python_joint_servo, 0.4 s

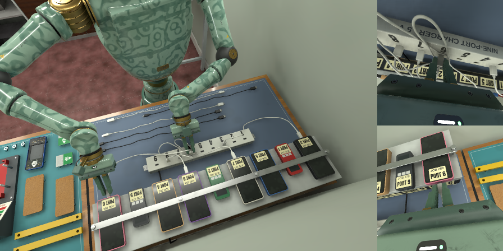R joints 85 67 -111 106 38 -53 -80, 539 -396 128, 70 -13 -70, -19 -98 0, 11. L joints 53 5 -83 83 30 -84 98, 519 -57 63, 70 -13 -71, 18 98 0, 15. Torso joints 389. Base. Camera 782 -194 832, -42 21 -88, 47 88 -1
right.servo_j([1.478, 1.176, -1.933, 1.850, 0.663, -0.920, -1.392])
right.gripper.move(0.011)
left.servo_j([0.923, 0.092, -1.444, 1.447, 0.522, -1.470, 1.717])
left.gripper.move(0.015)
torso.move(0.389)
base.move(0.000, 0.000, 0.000)

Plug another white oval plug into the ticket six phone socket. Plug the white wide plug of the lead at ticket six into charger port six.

right.servo_j([1.457, 1.144, -1.922, 1.786, 0.613, -0.883, -1.377])
right.gripper.move(0.000)
left.servo_j([0.919, 0.074, -1.455, 1.374, 0.520, -1.404, 1.692])
left.gripper.move(0.000)
